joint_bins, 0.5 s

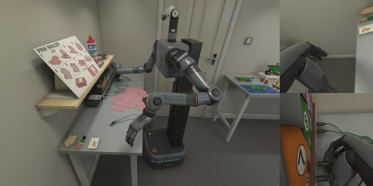R joints 9 26 6 73 -6 -75 133, 530 -573 24, 55 -6 -84, -54 -79 -30, 0, tips 11 40 105, 25 57 109, 6 45 64, -13 42 57. L joints -36 49 23 127 35 -65 37, 382 526 176, 0 0 -100, -88 -47 0, 96, tips 17 13 122, 29 -106 123, 6 -107 125, -18 -107 121. Torso joints 735. Base. Camera 445 1035 743, -13 -85 -51, -99 15 0

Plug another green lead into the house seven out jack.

128 128 128 130 127 126 128 0 128 128 128 128 128 128 128 128 128 128 128 128 127 128 129 128 129 129 127 255 128 128 128 128 128 128 128 128 128 128 128 128 128 128 128 128
